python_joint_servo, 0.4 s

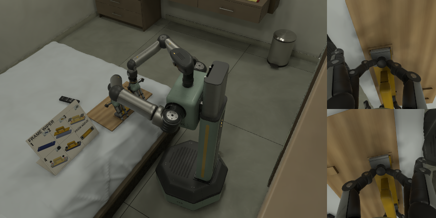R joints 105 32 -118 98 -69 10 -3, 545 -187 65, 0 0 -100, -93 37 -1, 20, tips 0 -21 144, 23 86 142, 0 17 146, -23 89 140. L joints 106 0 -124 73 -61 25 -43, 591 3 65, 0 0 -100, 89 -46 0, 20, tips 0 20 144, 23 -90 140, 0 -18 146, -23 -87 141. Torso joints 452. Base. Camera -367 1257 1648, 30 -63 -72, -92 -39 -3
right.servo_j([1.841, 0.557, -2.059, 1.713, -1.200, 0.169, -0.057])
right.gripper.move(0.020)
right.move_thumb(0.000, -0.021, 0.144)
right.move_index(0.023, 0.086, 0.142)
right.move_middle(0.000, 0.017, 0.146)
right.move_ring(-0.023, 0.089, 0.140)
left.servo_j([1.849, 0.003, -2.171, 1.280, -1.057, 0.433, -0.747])
left.gripper.move(0.020)
left.move_thumb(0.000, 0.020, 0.144)
left.move_index(0.023, -0.090, 0.140)
left.move_middle(0.000, -0.018, 0.146)
left.move_ring(-0.023, -0.087, 0.141)
torso.move(0.452)
base.move(0.000, 0.000, 0.000)

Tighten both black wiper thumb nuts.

right.servo_j([1.789, 0.581, -1.979, 1.704, -1.263, 0.135, 0.555])
right.gripper.move(0.023)
right.move_thumb(0.000, -0.022, 0.144)
right.move_index(0.023, 0.089, 0.139)
right.move_middle(0.000, 0.018, 0.146)
right.move_ring(-0.023, 0.091, 0.139)
left.servo_j([1.908, -0.037, -2.283, 1.308, -0.939, 0.504, -1.313])
left.gripper.move(0.023)
left.move_thumb(0.000, 0.021, 0.144)
left.move_index(0.023, -0.090, 0.139)
left.move_middle(0.000, -0.019, 0.146)
left.move_ring(-0.023, -0.088, 0.140)
base.move(0.000, 0.000, -0.001)
